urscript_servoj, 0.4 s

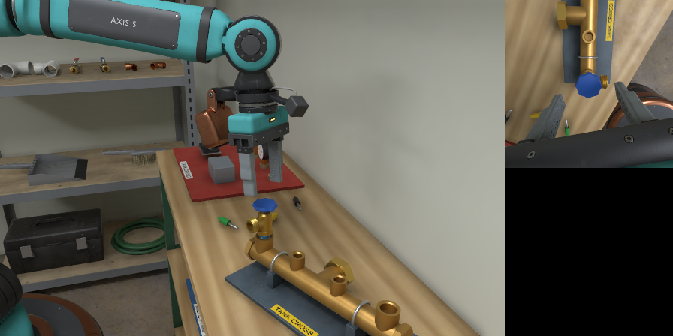R joints 13 1 97 -6 76 -152, 671 -166 189, 6 -13 -99, -65 -76 6, 70. Camera 581 -829 494, 10 92 -39, 99 -11 0
servoj([0.2286, 0.0250, 1.7007, -0.1110, 1.3248, -2.6455])
rq_move(93)

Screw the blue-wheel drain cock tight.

servoj([0.2720, 0.0634, 1.6498, -0.0013, 1.4270, -2.8189])
